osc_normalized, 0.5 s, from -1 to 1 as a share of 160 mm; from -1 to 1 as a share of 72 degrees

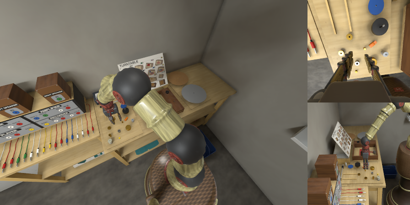R 545 262 102, -1 -1 -100, -7 -100 1, 41. Base. Camera 45 165 899, 54 -24 -80, -41 -91 0

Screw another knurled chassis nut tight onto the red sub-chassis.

[0.010, 0.387, -0.107, -0.004, -0.001, 0.439, 0.38, 0.000, 0.000, 0.000]
